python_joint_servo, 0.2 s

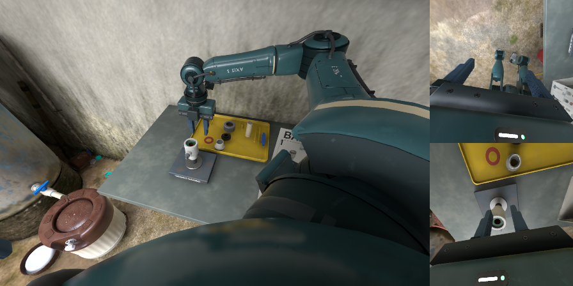R joints 101 65 -109 106 -88 80 -81, 437 -328 947, 0 -1 -100, -85 -52 0, 39. L joints 101 49 -75 129 -69 103 -96, 313 163 1096, 0 0 -100, 0 -100 0, 110. Torso joints 409. Base. Head -45 46. Camera 86 -56 1337, 49 -49 -72, -71 -71 0
right.servo_j([1.758, 1.134, -1.896, 1.848, -1.542, 1.402, -1.422])
right.gripper.move(0.039)
left.servo_j([1.768, 0.855, -1.315, 2.260, -1.205, 1.791, -1.679])
left.gripper.move(0.110)
torso.move(0.409)
base.move(0.000, 0.000, 0.000)
head.move(-0.784, 0.804)

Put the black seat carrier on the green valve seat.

right.servo_j([1.704, 1.220, -1.900, 1.728, -1.555, 1.366, -1.666])
left.servo_j([1.768, 0.855, -1.316, 2.259, -1.206, 1.791, -1.679])
